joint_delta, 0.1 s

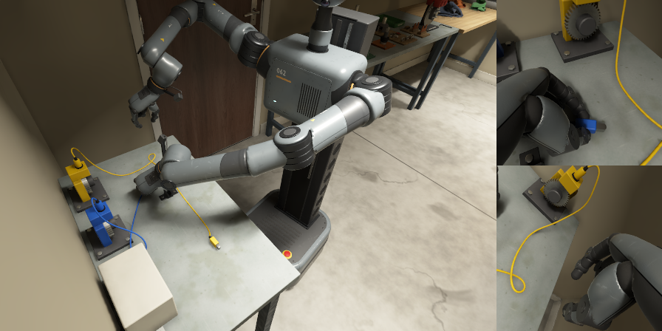R joints 95 115 -100 125 -116 67 -128, 449 -403 150, -12 -25 -96, 94 -33 -3, 19, tips 16 21 124, 26 71 125, 6 43 75, -13 40 67. L joints 84 7 -95 48 -77 30 -130, 561 -263 17, -31 -47 -83, -94 27 20, 0, tips 15 -35 123, 25 -58 124, 6 -44 67, -13 -40 59. Torso joints 598. Base. Camera 881 416 769, -57 -45 -69, -65 75 5

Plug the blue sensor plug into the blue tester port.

R500500500500500500500501t500500500i501500500m500500500r500500499 L506504501506500503505500t505483494i499516493m500500497r500499498 B500500500
